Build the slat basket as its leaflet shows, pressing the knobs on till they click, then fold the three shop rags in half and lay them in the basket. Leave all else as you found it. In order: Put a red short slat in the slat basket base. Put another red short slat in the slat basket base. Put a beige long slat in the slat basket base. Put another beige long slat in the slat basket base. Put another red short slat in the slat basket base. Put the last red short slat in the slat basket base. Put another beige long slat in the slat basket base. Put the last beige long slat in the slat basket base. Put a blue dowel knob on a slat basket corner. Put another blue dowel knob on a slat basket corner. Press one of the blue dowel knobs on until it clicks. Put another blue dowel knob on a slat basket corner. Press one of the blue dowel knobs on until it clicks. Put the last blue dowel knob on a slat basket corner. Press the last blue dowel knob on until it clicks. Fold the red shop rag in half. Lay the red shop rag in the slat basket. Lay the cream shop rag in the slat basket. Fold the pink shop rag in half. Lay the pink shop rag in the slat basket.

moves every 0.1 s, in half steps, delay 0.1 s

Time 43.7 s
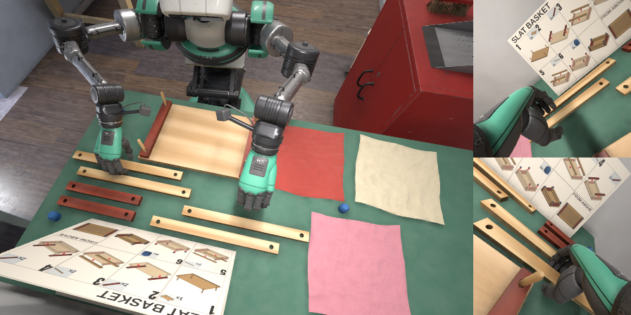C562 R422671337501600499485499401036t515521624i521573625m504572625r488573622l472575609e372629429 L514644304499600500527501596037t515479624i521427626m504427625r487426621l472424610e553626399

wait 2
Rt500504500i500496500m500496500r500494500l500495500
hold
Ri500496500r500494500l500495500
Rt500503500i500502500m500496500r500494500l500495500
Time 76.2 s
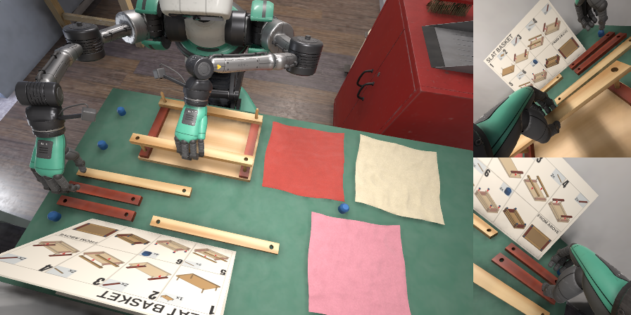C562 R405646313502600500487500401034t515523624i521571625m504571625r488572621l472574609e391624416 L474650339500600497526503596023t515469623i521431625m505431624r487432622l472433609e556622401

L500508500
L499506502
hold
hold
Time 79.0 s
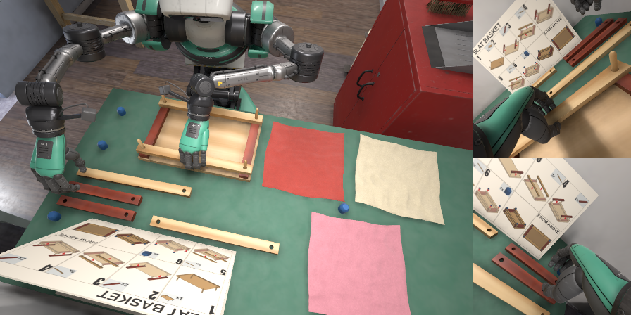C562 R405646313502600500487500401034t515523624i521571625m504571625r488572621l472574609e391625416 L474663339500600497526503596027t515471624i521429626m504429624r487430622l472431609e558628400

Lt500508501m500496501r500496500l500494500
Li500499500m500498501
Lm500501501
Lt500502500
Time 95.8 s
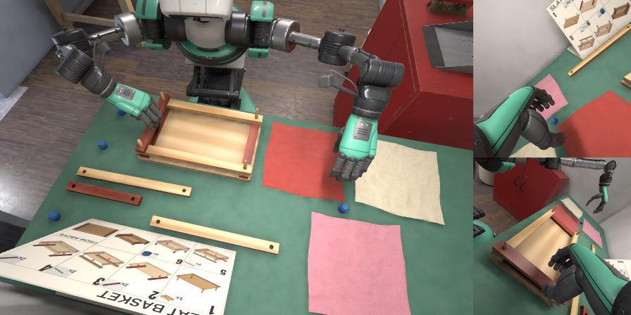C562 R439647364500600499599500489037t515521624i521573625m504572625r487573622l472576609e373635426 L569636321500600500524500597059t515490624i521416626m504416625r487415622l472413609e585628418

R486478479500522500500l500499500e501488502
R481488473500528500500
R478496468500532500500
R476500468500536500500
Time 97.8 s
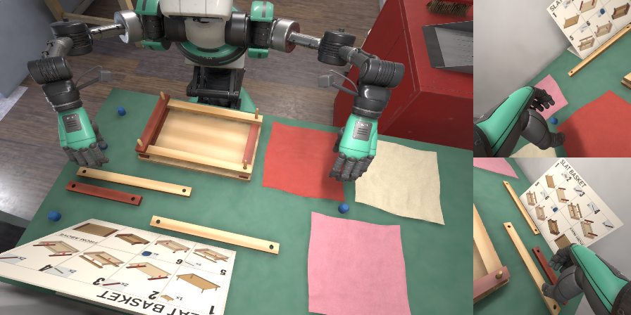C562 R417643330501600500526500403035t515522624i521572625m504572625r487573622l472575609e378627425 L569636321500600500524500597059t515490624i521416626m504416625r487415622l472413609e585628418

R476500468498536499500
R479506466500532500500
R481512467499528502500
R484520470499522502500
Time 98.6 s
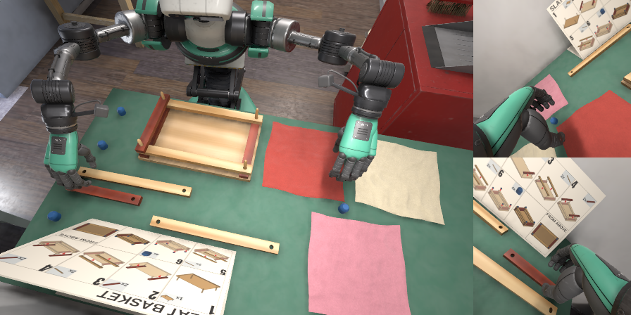C562 R410650317501600500489500401035t515522624i521572625m504572625r487573622l472575609e386626419 L569636321500600499524501597059t515490624i521416626m504416625r487415622l472413609e585628418

R497544482
R500542487
R500538494e496510499
R501534498
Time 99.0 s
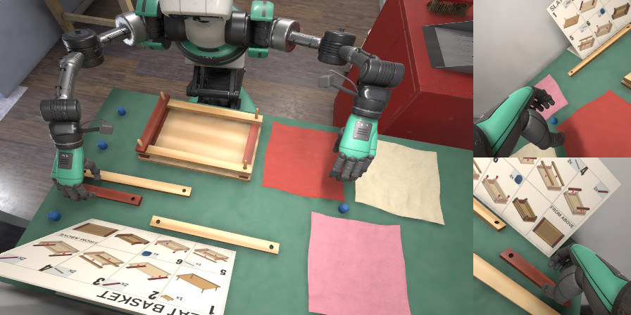C562 R409659313502600500489500401035t515522624i521572625m504572625r487573622l472575609e387631417 L569636321500600500524500597059t515490624i521416626m504416625r487415622l472413609e585628418

R500526500
R500518500
R498510501
hold
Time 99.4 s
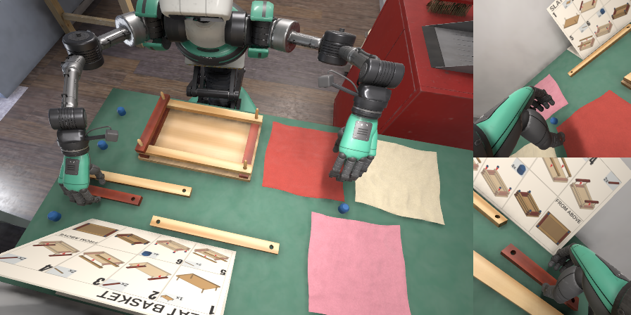C562 R409665312502600500489500401035t515522624i521572625m504572625r487573622l472575609e386632417 L569636321500600500524500597059t515490624i521416626m504416625r487415622l472413609e585628418

hold
hold
R500502500
R500504500
R500508500
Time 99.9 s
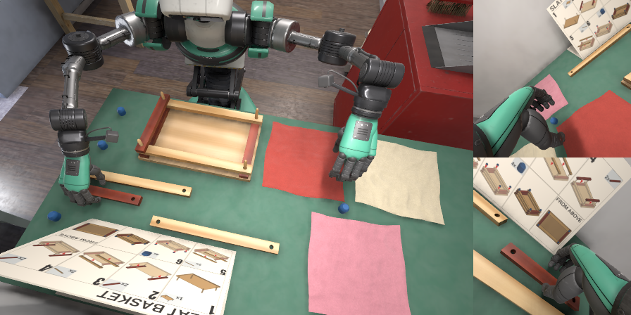C562 R409666312502600500489500401035t515522624i521572625m504572625r487573622l472575609e386633417 L569636321500600500524500597059t515490624i521416626m504416625r487415622l472413609e585628418

R499512502
R499516502
R499518502
R499516502
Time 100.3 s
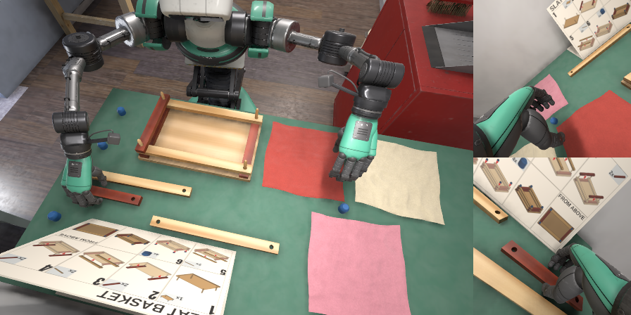C562 R409669312502600500489500401035t515522624i521572625m504572625r487573622l472575609e385634417 L569636321500600500524500597059t515490624i521416626m504416625r487415622l472413609e585628418

R499514502
R500510500
R500506500
R500502500
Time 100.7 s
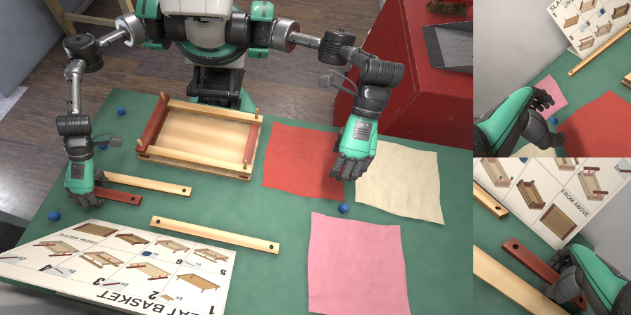C562 R409672312502600500489500401035t515522624i521572625m504572625r487573622l472575609e384635417 L569636321500600500524500597059t515490624i521416626m504416625r487415622l472413609e585628418

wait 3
Rt500502500i500498500m500498500r500497500l500498500
Rt500505500i500495500m500496500r500495500l500495500
Rm500496500
Rt500504500i500495500m500496500r500495500l501495500
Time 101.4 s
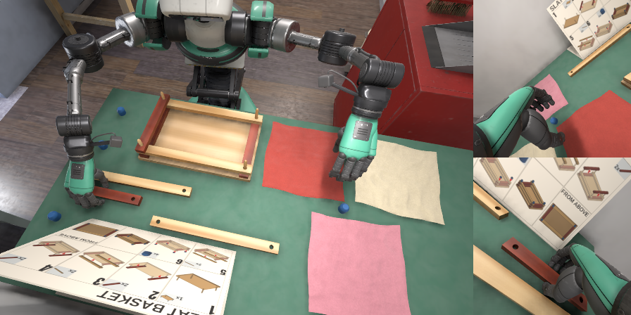C562 R409672312502600500489500401030t515525624i521570626m504570625r487569622l472572609e384635417 L569636321500600500524500597059t515490624i521416626m504416625r487415622l472413609e585628418

Rt500504500i500494500m500496500r500495500l501494500
Rt500504500i500494500m500496500r500495500
R499502502t500499500i500495499m500498500r500495500l500495500
Rt501511497i500493498r501499500
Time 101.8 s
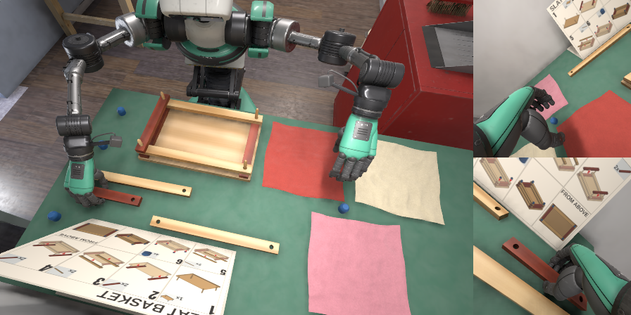C562 R409672312502600499489500401025t515526625i521568626m504566625r487564622l473565609e384635417 L569636321500600500524500597059t515490624i521416626m504416625r487415622l472413609e585628418

Rt502522493i500489496m500496498r501497499
Rt503530489i499485495m500494497r501496499
hold
Ri499483495m501493498
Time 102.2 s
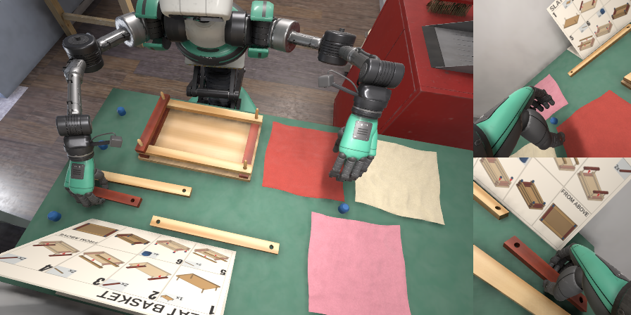C562 R409672312502600500489500401022t516529624i521567625m504566625r488564622l473563609e384635417 L569636321500600500524500597059t515490624i521416626m504416625r487415622l472413609e585628418

hold
Rt501527490
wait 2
R500498500
R500494500
R500488500
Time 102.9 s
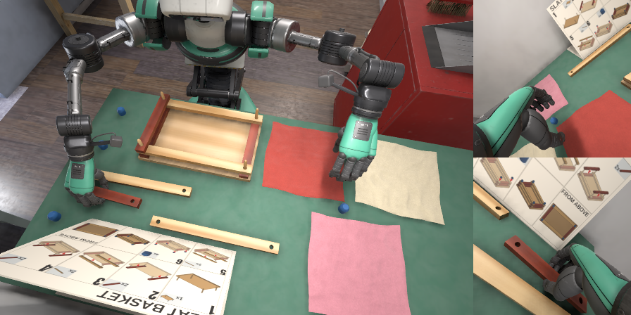C562 R409672313502600500489500401022t516529624i521567626m504566625r488563622l473563609e384635417 L569636321500600500524500597059t515490624i521416626m504416625r487415622l472413609e585628418

R499480502
R501472502
R505464506500498500500
R510456509500494500500
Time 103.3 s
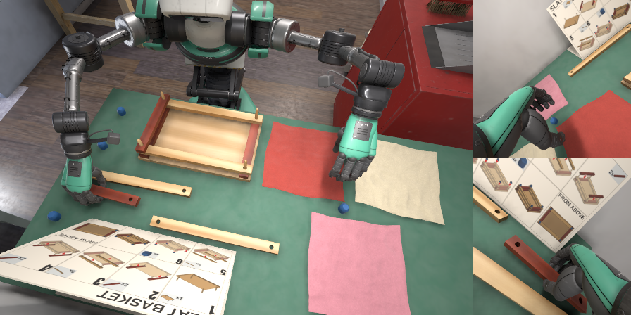C562 R409668313502600500489500401022t516529624i521567626m504566625r488563622l473563609e385634417 L569636321500600500524500597059t515490624i521416626m504416625r487415622l472413609e585628418

R513452512500492500500
R516448517500492500500e500474508
R520444523500490500500t500526490m500493497r500495498
R523440526500488500500
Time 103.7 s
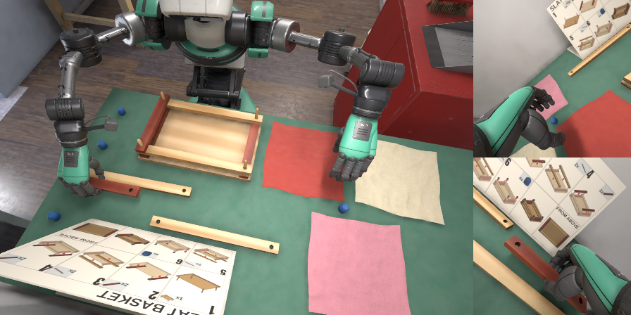C562 R412658316502600500495500400022t516529624i521567626m504566625r488563622l473563609e385630418 L569636321500600500524500597059t515490624i521416626m504416625r487415622l472413609e585628418

R525440527501486498500
R530444526500484500500
R536452526500482500500
R547462525500478500500
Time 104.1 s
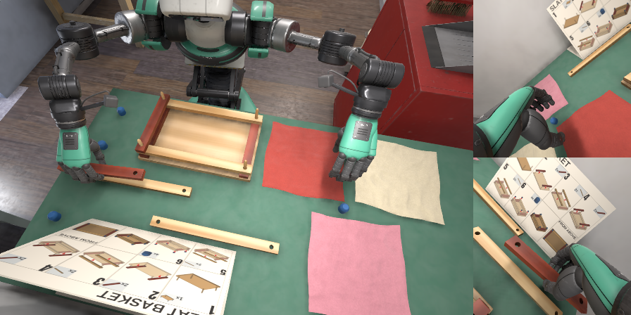C562 R418646321501600500505500400022t516529624i520567626m504565625r487563622l473563609e384626420 L569636321500600500524500597059t515490624i521416626m504416625r487415622l472413609e585628418

R555470525500476500500
R566482524500472500500e507492498
R572492524501470498500e511494493
R578498524501468498500t499527490e514498490
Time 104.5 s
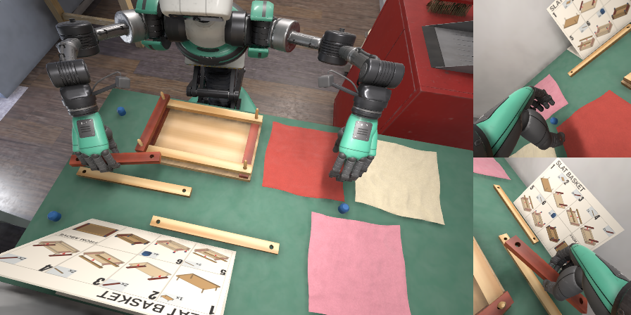C562 R430641326501600500524499403022t516529624i520567626m504565625r487563622l473563609e385624420 L569636321500600500524500597059t515490624i521416626m504416625r487415622l472413609e585628418

R579502522500468500500e516500488
R581500523500468500500
R581498523500468500500
R580498525500466500500
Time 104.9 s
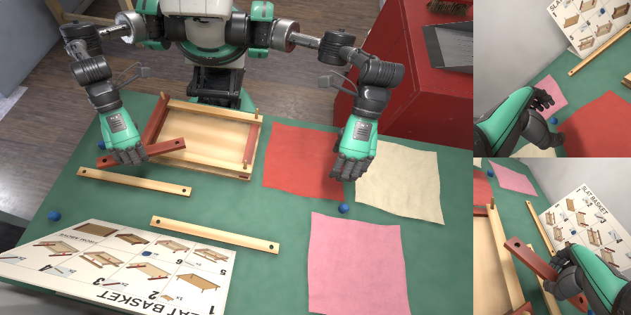C562 R446641331501600500545499411022t515529624i520567626m504565625r487563622l473563609e389624418 L569637321500600500524500597059t515490624i521416626m504416625r487415622l472413609e585628418

R581498523501466498500
R581500523501468498500
R581500523500468500500e536496486
R578500524500468500500
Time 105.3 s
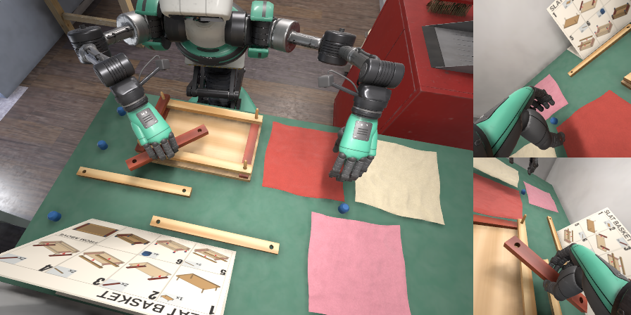C562 R463642336501600500565499424022t515529624i520567626m504565625r487563622l473563609e395625414 L569636321500600500524500597059t515490624i521416626m504416625r487415622l472413609e585628418

R580498525500468500500
R581500523500468500500
R581498523498468499500
R580500525500466500500
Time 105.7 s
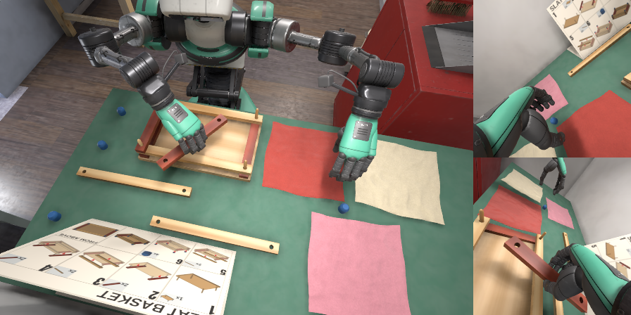C562 R480641341500600500581500442022t515529624i520567626m504565625r487563622l473563609e405625411 L569636321500600500524500597059t515490624i521416626m504416625r487415622l472413609e585628418

R580500525500466500500
R581498523501468498500
R581498523499468498500e566494495
R579498522498468499500e571492501
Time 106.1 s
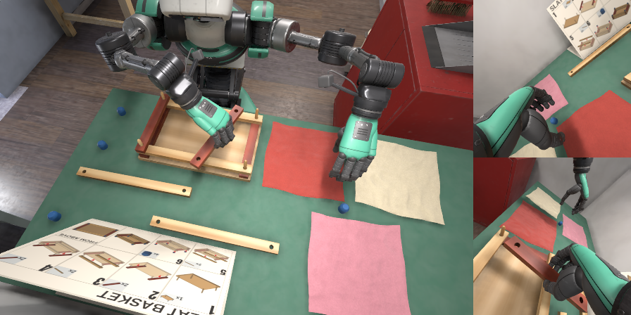C562 R497642346501600500593499463022t515529624i520567626m504565625r487563622l473563609e417626408 L569636321500600500524500597059t515490624i521416626m504416625r487415622l472413609e585628418

R576498523498468499500e576484504
R571504522500472500500e577484509
R562502517500476500500e573484514
R547504517500480500500t499526490i500484495e562490515 Le499498502
